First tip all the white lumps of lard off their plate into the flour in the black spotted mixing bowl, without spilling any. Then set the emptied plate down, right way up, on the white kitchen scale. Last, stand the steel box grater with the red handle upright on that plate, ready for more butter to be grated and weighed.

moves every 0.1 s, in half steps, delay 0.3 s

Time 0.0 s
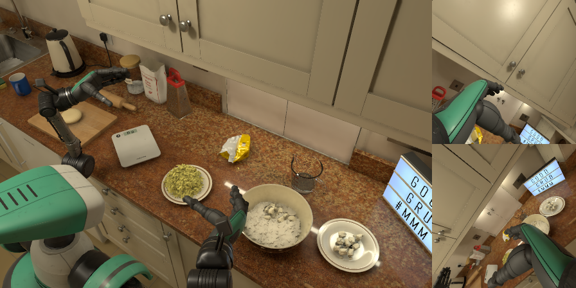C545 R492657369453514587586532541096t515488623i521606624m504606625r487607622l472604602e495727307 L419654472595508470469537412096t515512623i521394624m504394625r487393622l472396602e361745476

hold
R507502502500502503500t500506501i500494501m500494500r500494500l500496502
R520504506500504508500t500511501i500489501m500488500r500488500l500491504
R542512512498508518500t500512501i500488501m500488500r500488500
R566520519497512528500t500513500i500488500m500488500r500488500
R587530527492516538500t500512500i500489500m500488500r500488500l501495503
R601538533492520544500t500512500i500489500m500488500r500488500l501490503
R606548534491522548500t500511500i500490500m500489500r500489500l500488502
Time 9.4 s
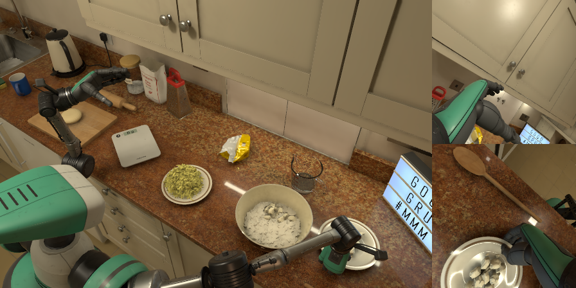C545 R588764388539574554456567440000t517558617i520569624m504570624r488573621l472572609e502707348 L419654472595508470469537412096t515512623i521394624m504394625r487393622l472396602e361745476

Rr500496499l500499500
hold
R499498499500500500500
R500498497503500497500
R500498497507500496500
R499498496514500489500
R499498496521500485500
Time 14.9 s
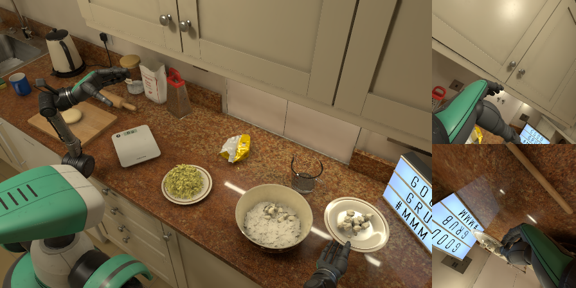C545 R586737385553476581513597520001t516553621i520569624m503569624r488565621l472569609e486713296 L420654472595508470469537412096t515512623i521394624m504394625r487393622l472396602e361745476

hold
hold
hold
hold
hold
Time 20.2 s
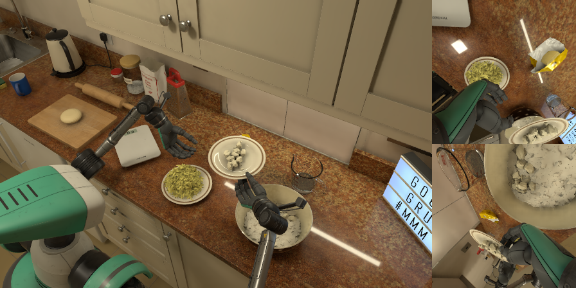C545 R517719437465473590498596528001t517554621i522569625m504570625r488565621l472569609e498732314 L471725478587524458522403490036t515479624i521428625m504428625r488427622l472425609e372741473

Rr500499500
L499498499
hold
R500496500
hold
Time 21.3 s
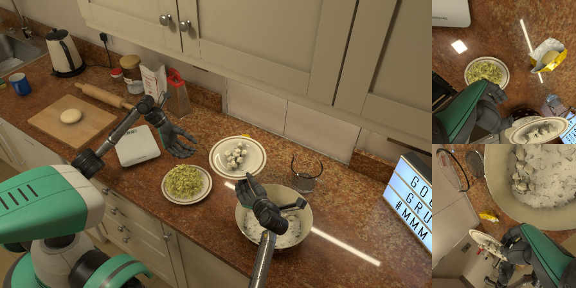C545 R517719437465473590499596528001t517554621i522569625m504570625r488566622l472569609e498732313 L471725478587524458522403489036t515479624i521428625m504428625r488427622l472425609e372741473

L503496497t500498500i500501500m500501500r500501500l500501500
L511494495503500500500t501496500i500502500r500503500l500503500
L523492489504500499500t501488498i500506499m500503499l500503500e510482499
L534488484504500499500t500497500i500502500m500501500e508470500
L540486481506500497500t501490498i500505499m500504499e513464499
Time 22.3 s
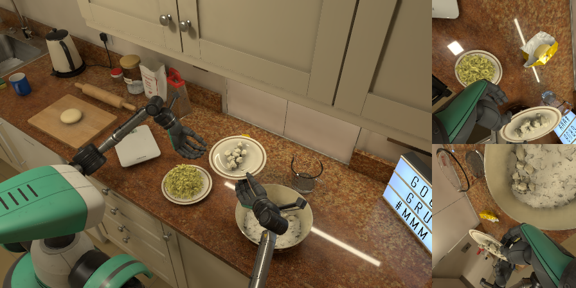C545 R517719437465473590499596528001t517554621i522569625m504570625r488567622l472569609e498732313 L481722474588525459520403485024t516471624i521432625m504431625r488430622l472428609e376733472

L526502486
L521502488
Rt504532475i499484495m500492498r500498499 L517500492
L510498493
hold
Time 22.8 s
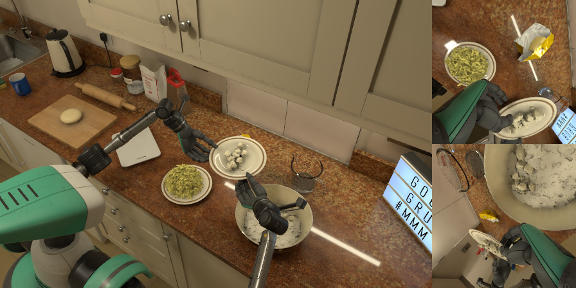C545 R517719437465473590499596528001t517554621i522569625m504570625r488567622l472569609e498732313 L490722470588525459520403484030t515475624i521431626m504431626r488430622l472428609e382730469

Ri499483496r500496499
hold
L499500499
hold
Rr501498500
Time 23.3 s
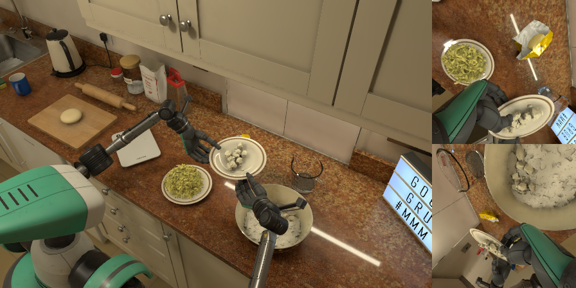C545 R517719437465473590499596528001t517554620i521570624m504571625r487566621l472569609e498732313 L492722469588524459520403484030t515475624i521431626m504431626r488430622l472428609e384729467

Lt500497500i500504500m500504500r500503500l500503500
Lt500495500i500506500m500506500r500505500l500505500
Rr500499499 Lt500495500i500506500m500506500r500505500l500505500
Lt500495500i500506500m500506500r500505500l500505500
Lt500496500i500506500m500506500r500505500l500505500
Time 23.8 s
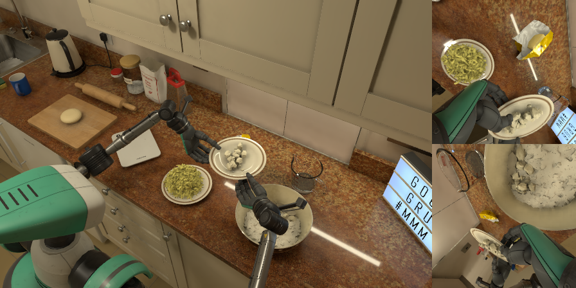C545 R517719437465473590499596528001t517555620i521570625m504571625r488566622l472569609e498732313 L492722469588524459520403484026t515474624i521433626m504433626r488432622l472429609e384729467

Rr500495499 Lt500496500i500506500m500506500r500505500l500505500
Lt500495500i500507500m500506500r500505500l500505500
Lt499495500i500507500m500506500r500505500l500505500
Rr500499500 Lt499495500i500507499m500506499r500505500l500505500
Li500503499r500505500l500505500
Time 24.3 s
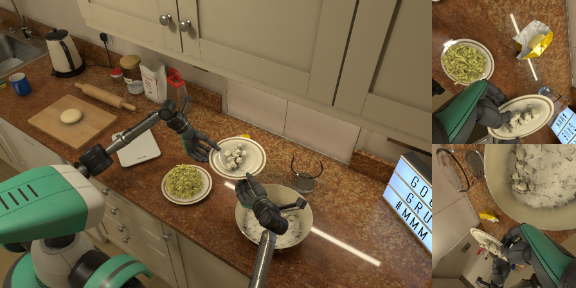C545 R517719437465473590499596528001t517555620i521570625m504571625r488566621l472569609e498732313 L492722469588524459520403484010t516467625i521442626m504443626r488440622l472438609e384729467

R497496500503500503500 Lt502485494i499509496m500504497r500509500l500509500
Lt504470486i498517493m500507496
Lt506461477i498523489m501510494
R500496500 Li500523488r501507497
Lt506462478i501524488m501512494
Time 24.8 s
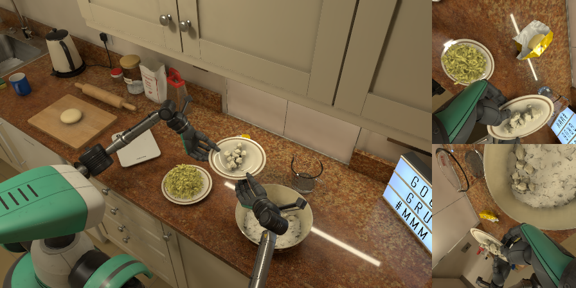C545 R517719437465473590498596528001t517555620i521570625m504571625r487566622l472569609e498732313 L492722469588525459520403484000t515463624i521447626m504448625r487449622l471448610e384729467

Lr502507496
hold
hold
hold
Lm502510495r501505497
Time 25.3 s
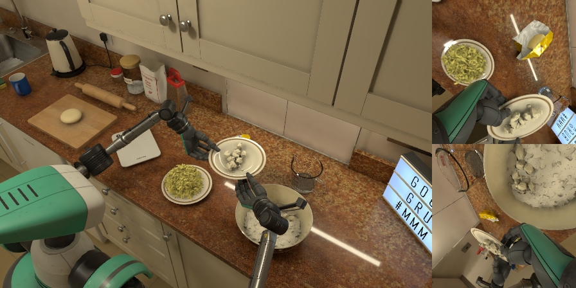C545 R517719437465473590498596528001t517555620i521570625m504571625r487566622l472569609e498732314 L492723469588525459520403484000t516462624i521448626m503449625r487451622l472451609e384729467

hold
R499498499501500499500t503528480i500484496m500492499
Rt501513493i500493499m500497500r500499500
Rt500499500i500501500m500501500r500501500
Rt500499500l500501500
Rt500499500i500502500m500503500r500503500l500503500
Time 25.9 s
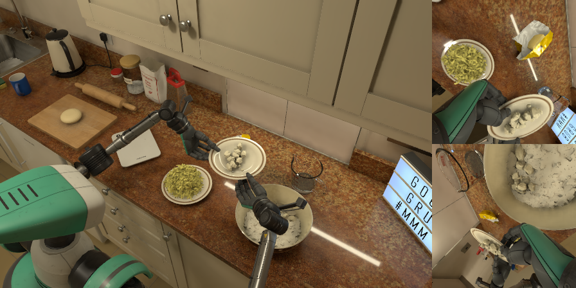C545 R517719437465474590499596527001t517554620i521570625m504571625r487566622l472569609e498732314 L492723469588525459520403484000t516462624i521448626m503449625r488451622l472451609e384729467

Rt500499499i500502500m500503500r500503500l500504500 Lt504462478r500504498
Rt499495500i500504500m500505500r500505500l500505500
Rt498478502i500511500m500510500r500509500l500509500
Rt498467503i500518500m500514500r500513500l501510500
Rt499471503i500517500m500510500r500509500
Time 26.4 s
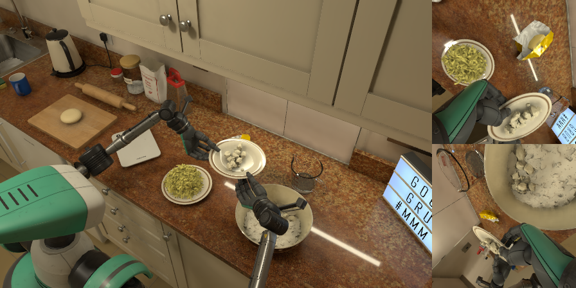C545 R517719437465473590498596528008t517551621i521574625m504574625r487569622l472572609e498732313 L492723469588525459520403484000t516461624i521447626m503449625r488452621l472451609e384729467

Ri500512499m500503500r500503500l500503500
Rt500492500i500501500r500499500l500499500
Ri500494501l500499500
Ri500491501
Ri500492500
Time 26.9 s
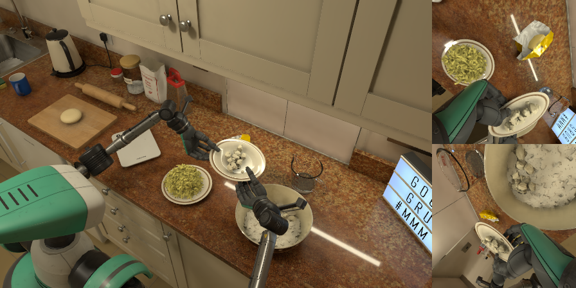C545 R517719437465473590498596528059t515517625i521596624m504587625r487581622l473583609e498732313 L492723469588525459520403484000t516462624i521448626m503448625r487453621l472451609e384729467

Ri500494500 Lt503461478m502511494r501502499
Rm500499500
Ri500496500m500498500
Rm500496500
Rm500496500
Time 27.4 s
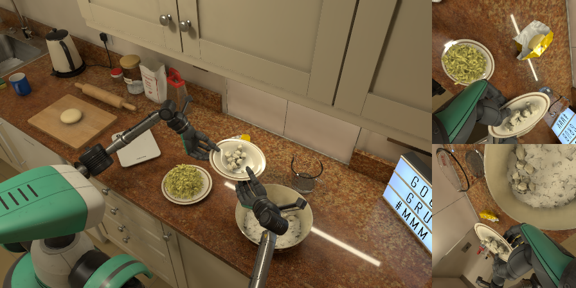C545 R517719437465473590498596528056t515515624i521586625m504586625r487580622l473582609e498732313 L492723469588525459520403484000t516462624i521448626m504448625r488453621l472451609e384729467

Rm500495500
Rm500497500
hold
hold
hold
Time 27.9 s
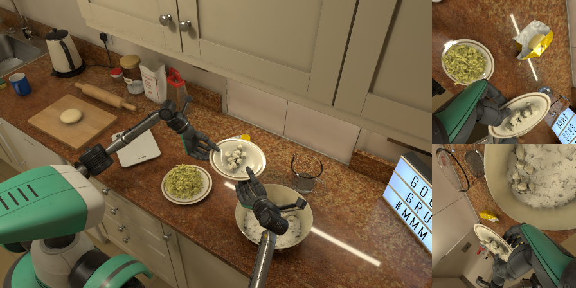C545 R517719437465473590498596528053t515515624i521584625m504581625r487580622l473582609e498732313 L492723469588525459520403484000t516462624i521448626m505448625r488452621l472451609e384729467

Rm500498500 Lt502462478r500502499
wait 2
Ri500500501
R500498497i500501500
R502498490
R506500480
R510500470m500498500
R515500458i500499500 L499496499
R519498448i500497500
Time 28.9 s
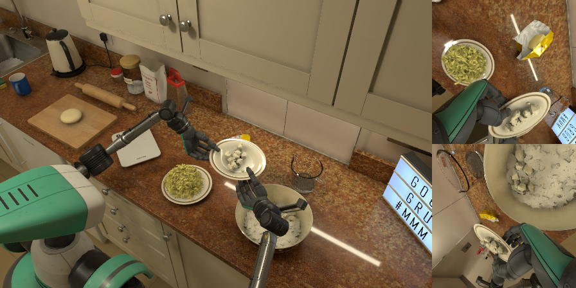C545 R517719436465473590498596528052t515515624i521584625m504580625r487580622l473582609e498732313 L492723469588525459520403484000t516462624i521448626m505448625r488452621l472451609e384729467

R519496445i500496500m500500499
R518496449i500496500m500501500
R513498459
R509498472500500500500
R503498486
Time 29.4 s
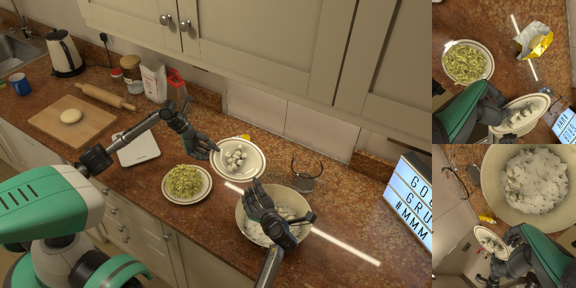C545 R522719424465473590498596528050t515515624i521581625m504578625r487580622l473582609e493723304 L492723469588525459520403484000t516462624i521448626m505447626r487452621l472451609e384729467

hold
hold
hold
Lt501461478
hold
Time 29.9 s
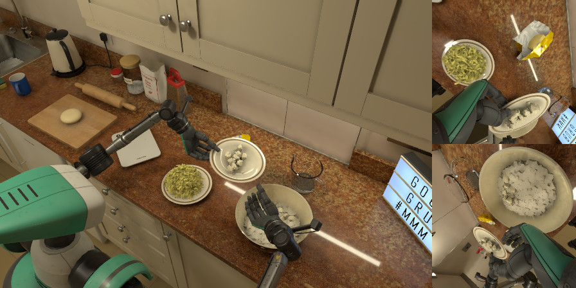C545 R524719420465473590498596528050t515515624i521579625m504579625r487580622l473582609e490718301 L492723469588525459521403484000t516462624i521448626m505447626r487452621l472451609e384729467

hold
hold
hold
hold
hold
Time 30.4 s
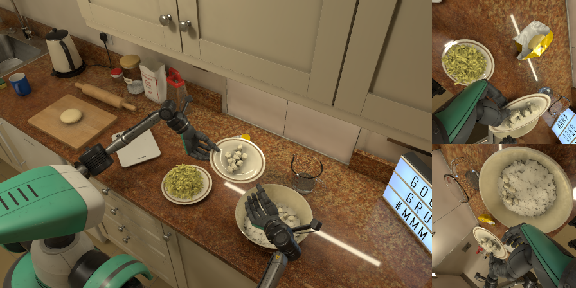C545 R524719420465473590498596528050t515515624i521579625m504579625r487580622l473582609e490718301 L492723469588526459521403484000t515462624i521448626m505447626r487451621l472451609e384729467

hold
hold
hold
hold
hold
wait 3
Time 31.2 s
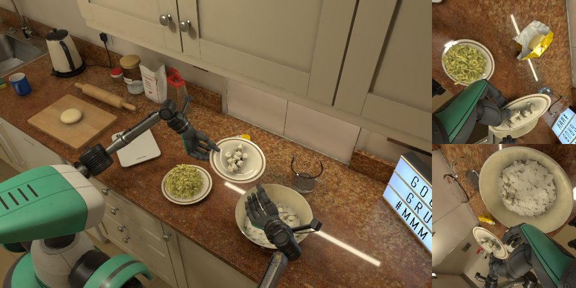C545 R524719420465473590498596528050t515515624i521579625m504579625r487580622l473582609e490718301 L492723469588525459521403484000t515462624i521448626m505447626r487451622l472451609e384729467

hold
hold
hold
hold
hold
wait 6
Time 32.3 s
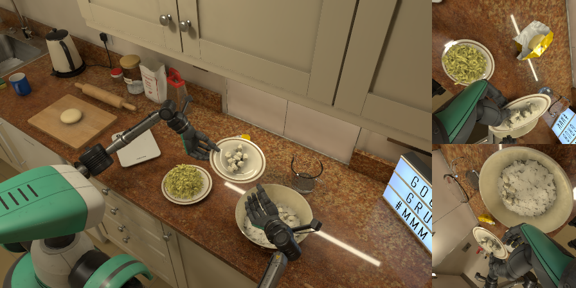C545 R524719420465473590498596528050t515515624i521579625m504579625r487580622l473582609e490718301 L492723469588525459521403484000t515462624i521448626m505447626r487451622l472451609e384729467

hold
hold
hold
hold
hold
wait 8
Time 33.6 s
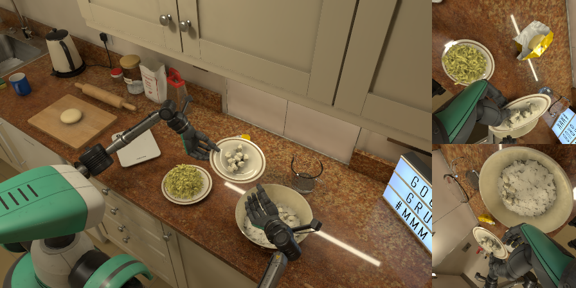C545 R524719420465473590498596528050t515515624i521579625m504579625r487580622l473582609e490718301 L492723469588526459521403484000t515462624i521448626m505447626r487451622l472451609e384729467

hold
hold
hold
hold
hold
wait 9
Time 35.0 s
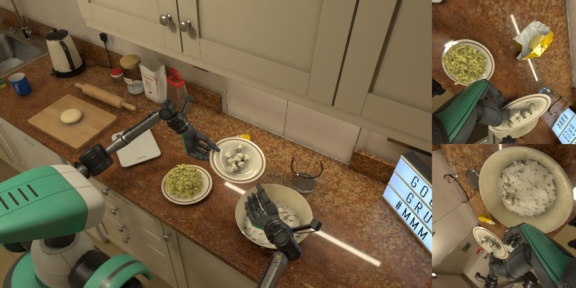C545 R524719420465473590498596528050t515515624i521579625m504579625r487580622l473582609e490718301 L492723469588526459521403484000t515462624i521448626m505447626r487451622l472451609e384729467

hold
Lt503461478i498522489m500513493
hold
hold
Lt503460477m497516491r501504498
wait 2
Lm498515492
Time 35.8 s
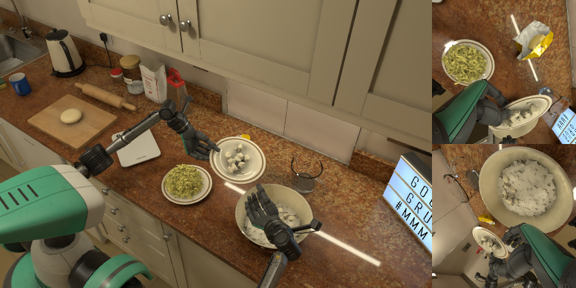C545 R524719420465473590498596528050t515515624i521579625m504579625r487580622l473582609e490718301 L492723469588526459521403484000t516463624i521449626m508447626r487451622l472451609e384729467

hold
hold
Lm497516491
hold
hold
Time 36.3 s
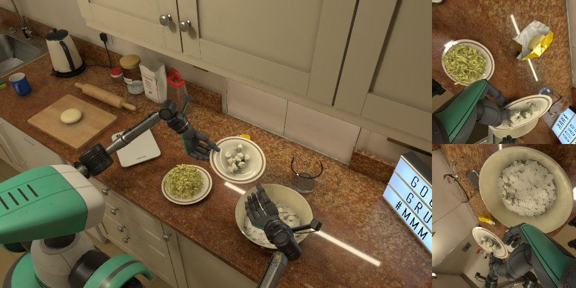C545 R524719420465473590498596528050t515515624i521579625m504579625r487580622l473582609e490718301 L492723469588526459521403484000t515463624i521449626m508447625r487451622l472451609e384729467

Lt504460477m500513493
Lm501512494
hold
hold
Lm499515492
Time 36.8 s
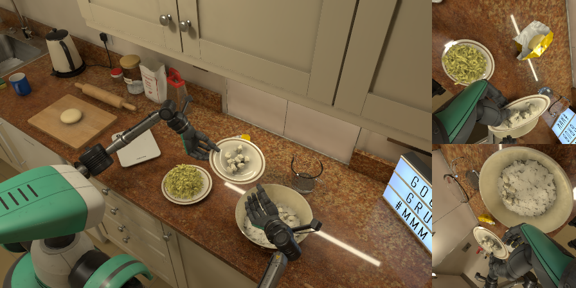C545 R524719420465473590498596528050t515515624i521579625m504579625r487580622l473582609e490718301 L492723469588526459521403484000t515463624i521449626m505447625r487451621l472451609e384729467

hold
Lt504460477m500513493
Lm502508496
Lm502509496
Lm499513493
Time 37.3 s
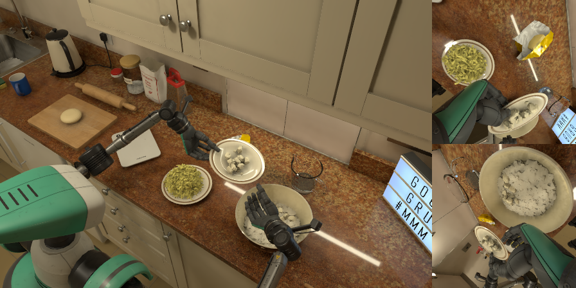C545 R524719420465473590498596528050t515515624i521579625m504579625r487580622l473582609e490718301 L492723469588526459521403484000t515462624i521448626m502448625r488452621l472451609e384729467

Lm501511495
Lm502509496
Li498523488m503507497
Lm501510495
hold
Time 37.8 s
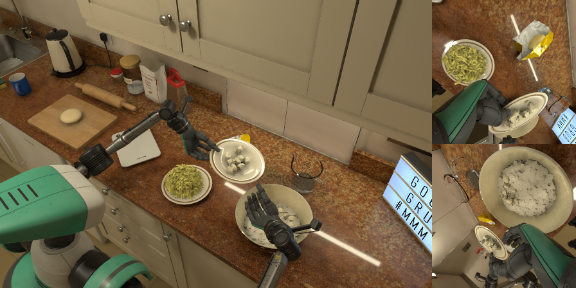C545 R524719420465473590498596528050t515515624i521579625m504579625r487580622l473582609e490718301 L492723469588526459521403484000t516462624i521448626m502448625r488452621l472451609e384729467

hold
Lm502508496r501502499
hold
hold
hold
